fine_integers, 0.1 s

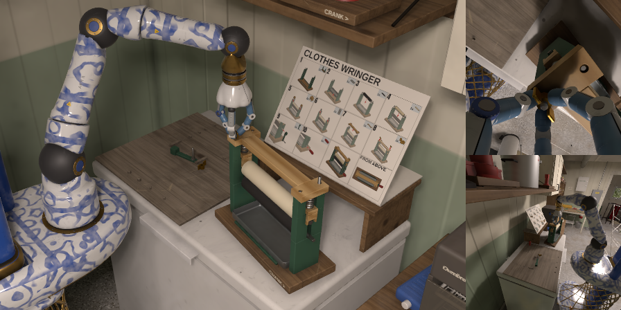R 448 -206 298, 0 1 -100, 14 -99 -1, 12, tips 0 -13 146, 13 7 146, -11 6 145. Base. Camera -438 -1190 1121, 55 62 -56, 74 -67 -1
44805,-20568,29788,-31258,-2249,8,1155,0,-1344,14561,1336,657,14565,-1144,614,14500,0,0,0

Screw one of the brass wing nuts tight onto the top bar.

44886,-20630,29963,-31372,341,45,0,0,-301,14025,-130,-33,13720,169,-86,13718,17,-1,1
